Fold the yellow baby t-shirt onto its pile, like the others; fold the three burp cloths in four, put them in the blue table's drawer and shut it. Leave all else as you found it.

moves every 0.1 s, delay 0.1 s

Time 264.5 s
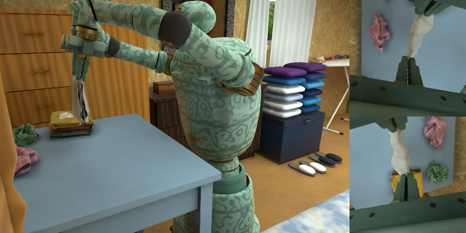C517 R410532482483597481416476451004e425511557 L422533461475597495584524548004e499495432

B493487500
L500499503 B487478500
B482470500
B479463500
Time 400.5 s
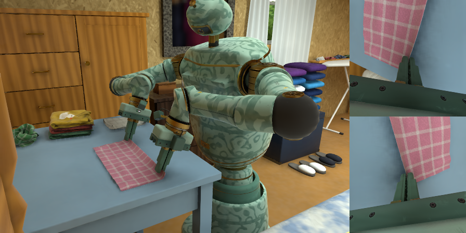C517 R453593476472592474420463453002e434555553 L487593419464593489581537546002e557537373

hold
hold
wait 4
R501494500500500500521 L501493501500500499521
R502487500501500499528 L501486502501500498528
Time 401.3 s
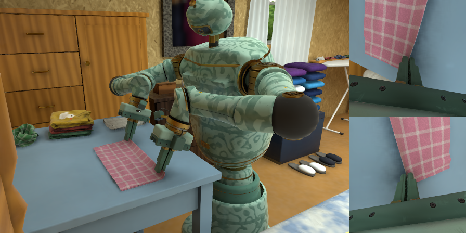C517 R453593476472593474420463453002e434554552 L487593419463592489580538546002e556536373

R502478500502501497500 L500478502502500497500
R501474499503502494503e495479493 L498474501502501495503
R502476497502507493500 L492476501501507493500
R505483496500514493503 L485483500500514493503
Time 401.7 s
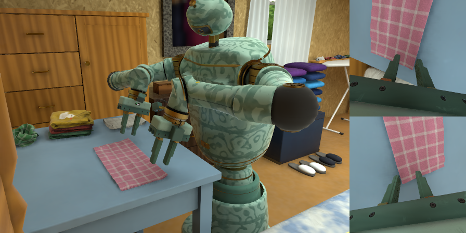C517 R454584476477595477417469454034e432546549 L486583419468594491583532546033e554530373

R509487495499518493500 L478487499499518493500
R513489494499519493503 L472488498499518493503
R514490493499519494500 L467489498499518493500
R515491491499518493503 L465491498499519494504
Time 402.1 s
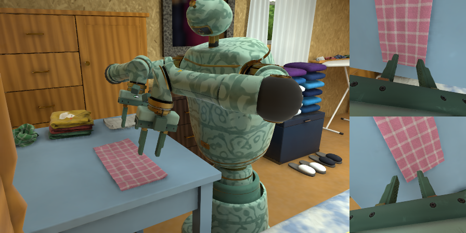C517 R457579474481596481406476474040e431539545 L478579419476597497594524526039e547528375

R515493490499518493500 L467493499499519494500
R514494489499518493500e503490484 L469494501498518494500
R512495488499518494500 L473495503498518495500
R510496488499519495500 L476496505499519496500
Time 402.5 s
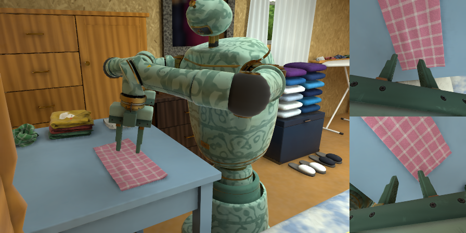C517 R464576469486598484401486504043e433531537 L463575418487599501599513496043e530527382

R507498487499519496500 L479498506500519496500
R506497485499519496503 L481498507499519497503
R505498483500519496500 L481498509499519497500
R504497483500519496500 L482498509500519497500
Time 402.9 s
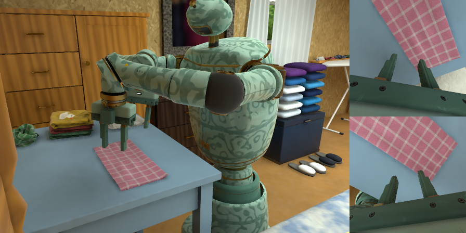C517 R466575463488598487405493531046e435526530 L454574421494600503595507469046e520528389

R503498483500519496500e507495483 L484498510500519497500
R503498483500519497500 L486498511500519497500
R503499484500519497500 L488498511500519497500
R502499485499519497500 L491499511500519497500
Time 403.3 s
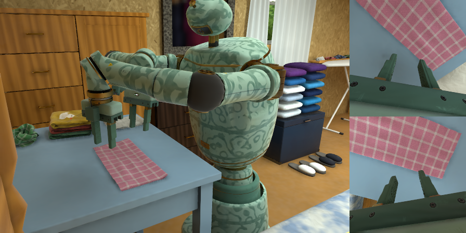C517 R468574456490599491417497556046e438523522 L447574425500600505583503444046e512529396

R501500485499519497500 L494500512500519498500
R501501486500519498500 L497501513500519498500
R500502487501518499500 L499502512500517499500
R500501488500516499500 L500502511500516499500
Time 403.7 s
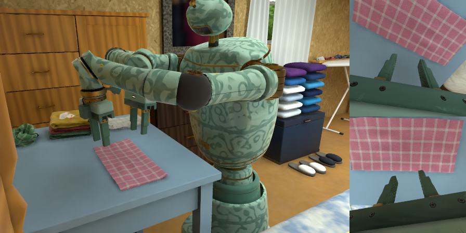C517 R468574450492599493433500575046e441520518 L444574429505600505567500425046e508530401

R499501492500512499500 L502502508500512499500
R499501494500509499500 L502501507500509499500
hold
L501499501500502500500
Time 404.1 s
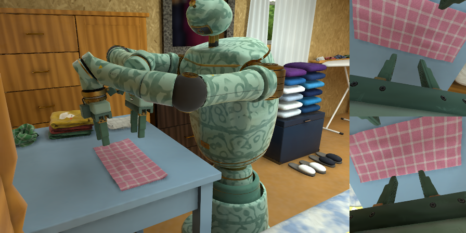C517 R467575446492600496449500586046e443519515 L445575433507600504551500414046e506531403

hold
hold
R502504500e499507499 L501504501
R503509500 L502509501
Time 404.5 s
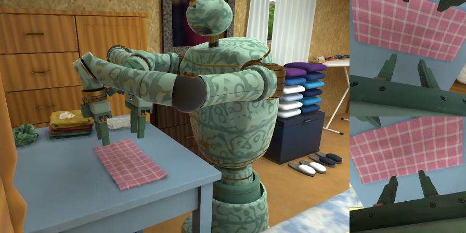C517 R467575446492600495450500586046e443520514 L445575433507600504550500413046e506532403

R504515501 L504515501501499500500
R504519501 L505519501
R504521501 L505521501
R503521500 L504521502
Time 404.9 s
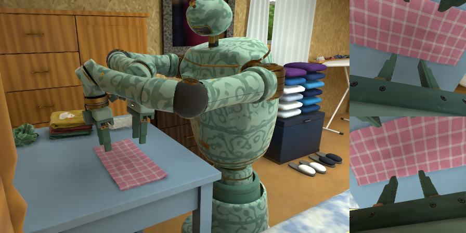C517 R469582446492600496450500586046e443525514 L446582433507600505551500414046e508537402

R502519500 L503520502
R501518501 L502518501
R501514501 L501514500
R501509501 L501509501
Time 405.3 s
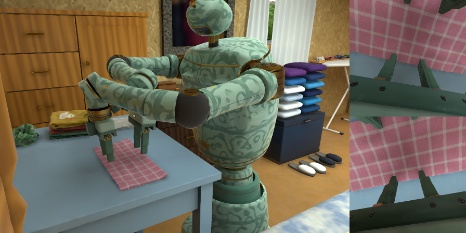C517 R469591446492600496450500586046e443530513 L447590434507600504551500414046e508543401

R500504500 L501504501
hold
L500500500
L500500500500500499500
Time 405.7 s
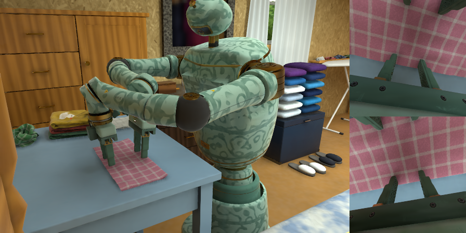C517 R469592446492600496450500586046e443530513 L447592434507600504551500414046e508543401

hold
hold
R501500501
R501503500500501500500 L501502500500500501500
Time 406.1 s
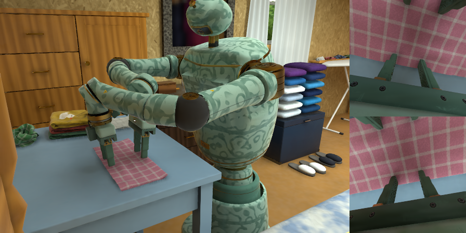C517 R469592446492600496450500586046e442530513 L447592434508600505551500414046e508543402

R501505500 L501505500
R501505500 L502506500
R500504500 L501504500500501500500
R500503500 L501503500
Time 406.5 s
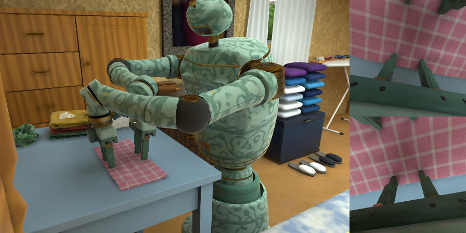C517 R469594446492600496450500587046e443532513 L447594434507600505551500414046e509545401

R500502500 L501504501
R500503500
R500503500500500499495 L501503500500500500494
hold
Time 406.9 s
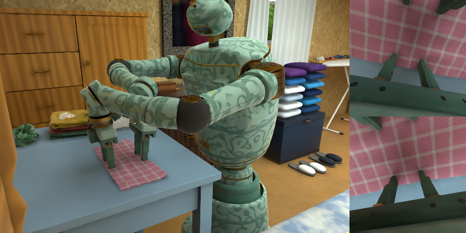C517 R469595446492600495450500587046e443532513 L447594434507600504550500413046e509545401

R500503500500500500500
R500502500500500500497
hold
R500503500
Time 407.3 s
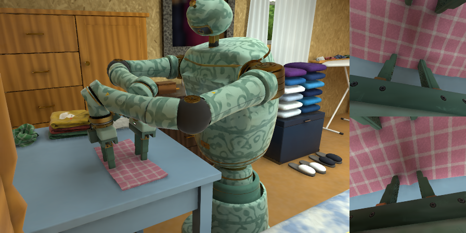C517 R469595446493600496450500587038e442532513 L447594434506600504550501413046e509545401

hold
hold
R500502500500500500495 L501504501500500499492
hold
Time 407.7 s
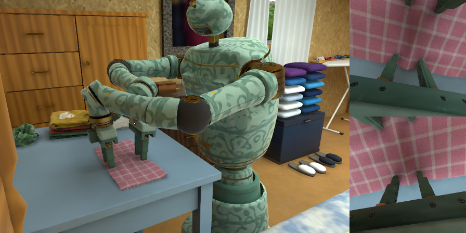C517 R469595446493600496450500587033e442532513 L447594434507600504550501413033e509545401

R500503500500500500493 L501503500500500499493
hold
R500503500500500500493 L501503500501500500493
hold
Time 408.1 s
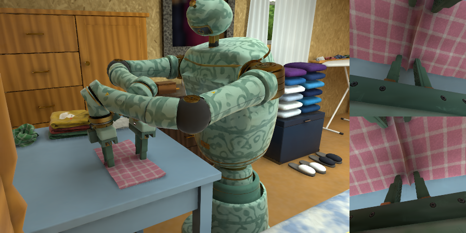C517 R469595446493600496450500587020e442532513 L447594434507600505550501413019e509545401

R500502500500500500493 L501504500500500499494
hold
R500503500500500500493 L500504501500500499493
R500503500500500500493 L500503501500499500493
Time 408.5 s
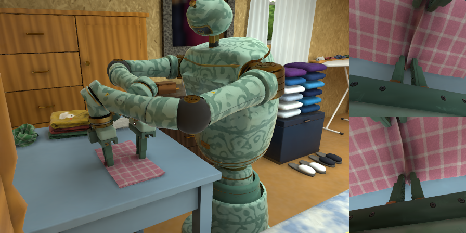C517 R469595446493600496450500587006e442532513 L447594434507600505550500413006e509545401

hold
hold
L501504500
R500503500500501500490
hold
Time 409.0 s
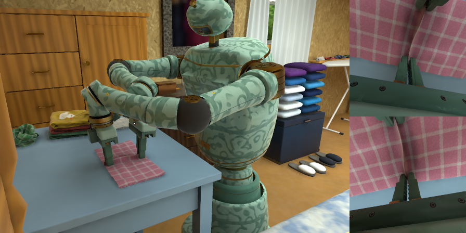C517 R469595446493600496450500587004e442532513 L448594434506600504550501414006e509545401

hold
R500502500 L500503501
hold
R500503500
L501504500
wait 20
R500502500
hold
R500503500
hold
hold
hold
hold
hold
hold
hold
hold
hold
hold
hold
hold
hold
hold
hold
hold
hold
hold
hold
R500502500 L500502500
R500501500
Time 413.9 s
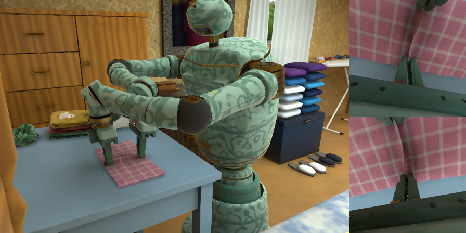C517 R469595446493600496451500587004e443532513 L447594434506600505550501414005e509545401

L500501501
R500500500 L501500501
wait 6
L500501500500500500507
hold
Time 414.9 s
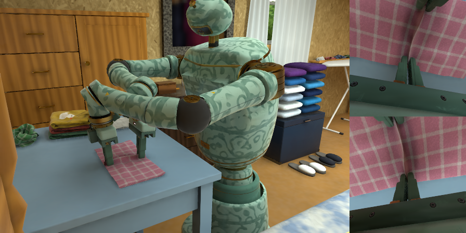C517 R469595446493600496451500587004e443532513 L447594434507600505550501414005e509545401

hold
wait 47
L501500500500500500494
L501500500500500500494
hold
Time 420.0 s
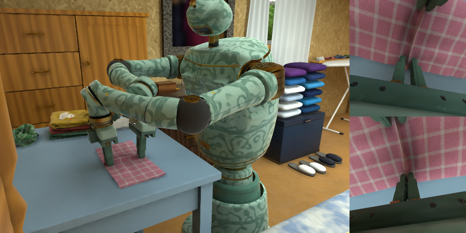C517 R469595446493600496451500587004e443532513 L448594434507600505550501414005e509545401

hold
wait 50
R500495500 L500495500
R500489500500499501500 L499490500500500499500
R500481500 L499482500
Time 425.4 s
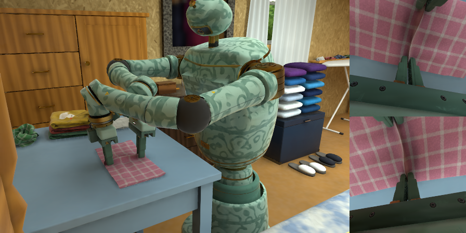C517 R469594446493600496451500587004e443532513 L447593434507600505550501414005e509545401

R501476501500499501500 L499476500
R500473501500498501500 L499473499499499500500
R499472501500496501500 L499473499499497501500
R499472502500495501500 L499472499499495501500
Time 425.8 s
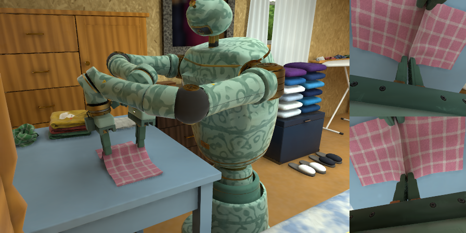C517 R468582446491599495448500585004e443523514 L447582433507600504552500414005e508536401

R498472503499494501500 L499471499500494501500
R497472503499494501500 L500472499500494501500
R497474504500494501500 L500474498499494501500
R496476504500493502500e500489505 L500476498499493502500
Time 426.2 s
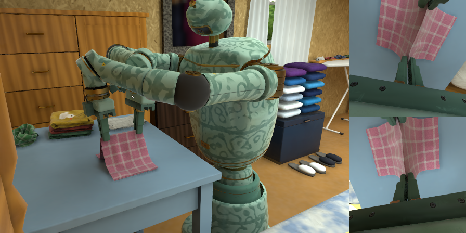C517 R467572447490599493441500581004e443518516 L446572433505600504558500418005e508530401

R496478504500491502500e499492506 L500478498499491502500
R494479505500488503500e498494507 L501479498499488503500
R493480505500486504500 L501480498500486504500
R491481506500484505500 L501480498500484505500
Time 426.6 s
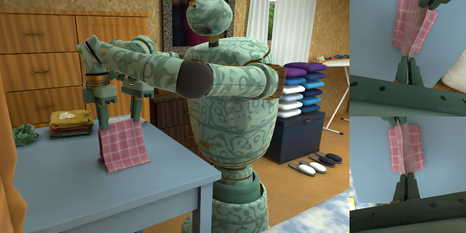C517 R465562449488599491429498570004e442513519 L446562432500600504571502430005e510522400

R490481506499484505500 L501480498499484504500
R489483507499484504500 L501483498499484504500
R489484507500484504500 L501484498500484504500
R489487507500484504500 L502487498500484504500
